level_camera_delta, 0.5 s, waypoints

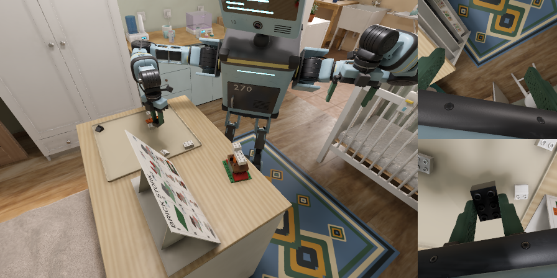R -229 595 786, -1 100 1, 84 1 -54, 31. L 504 397 656, 0 100 0, 97 0 -25, 110. Base. Camera 1583, 1 67 74, 100 -2 0

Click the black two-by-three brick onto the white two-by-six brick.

R683478409500453499469 L500500500 B500500500
